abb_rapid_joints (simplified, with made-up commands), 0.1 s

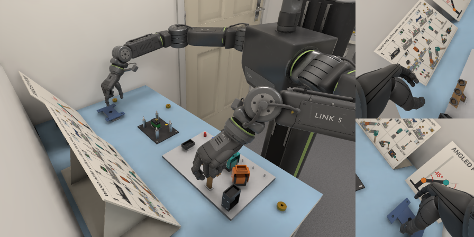R joints 91 39 -96 62 104 -50 -19, 679 -228 81, 0 0 -100, 80 60 0, 44, tips 13 0 105, 13 77 106, 5 37 63, -8 34 55, -18 33 50. L joints 130 82 -123 123 73 -65 44, 474 337 153, 0 1 -100, -100 1 0, 33, tips 13 -16 104, 20 -62 105, 6 -62 106, -8 -34 55, -18 -33 50. Torso joints 571. Base. Camera 634 656 557, -21 -79 -57, -96 29 -4
T_ROB_R: MoveAbsJ [90.6,38.9,-95.9,61.5,104.5,-49.6,-18.8], v10, fine, tool0;
T_ROB_R: g_MoveTo 44.0;
T_ROB_R: Set_thumb [12.9,0.4,105.0];
T_ROB_R: Set_index [13.1,77.3,105.5];
T_ROB_R: Set_middle [4.8,36.8,62.6];
T_ROB_R: Set_ring [-8.5,33.9,55.3];
T_ROB_R: Set_little [-18.2,33.3,49.6];
T_ROB_L: MoveAbsJ [129.7,82.1,-122.5,122.7,72.9,-65.0,43.9], v10, fine, tool0;
T_ROB_L: g_MoveTo 32.6;
T_ROB_L: Set_thumb [12.8,-16.3,104.0];
T_ROB_L: Set_index [19.7,-61.5,105.5];
T_ROB_L: Set_middle [5.6,-61.6,105.6];
T_ROB_L: Set_ring [-8.5,-33.9,55.4];
T_ROB_L: Set_little [-18.1,-33.0,49.7];
Set_torso [571.2];
Set_base [0.0,0.0,0.0];

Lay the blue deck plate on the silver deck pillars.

T_ROB_R: MoveAbsJ [90.3,35.4,-98.7,53.3,101.7,-46.8,-11.0], v400, fine, tool0;
T_ROB_R: g_MoveTo 43.9;
T_ROB_R: Set_thumb [12.8,0.5,105.0];
T_ROB_R: Set_middle [4.8,36.5,63.0];
T_ROB_R: Set_ring [-8.6,33.9,55.4];
T_ROB_R: Set_little [-17.7,33.2,49.0];
T_ROB_L: MoveAbsJ [129.7,82.1,-122.5,122.7,73.0,-65.0,43.8], v10, fine, tool0;
T_ROB_L: Set_thumb [12.9,-16.3,104.1];
T_ROB_L: Set_index [19.5,-61.6,105.6];
T_ROB_L: Set_ring [-8.5,-33.9,55.7];
T_ROB_L: Set_little [-17.5,-33.1,49.0];
Set_base [0.1,0.0,0.0];
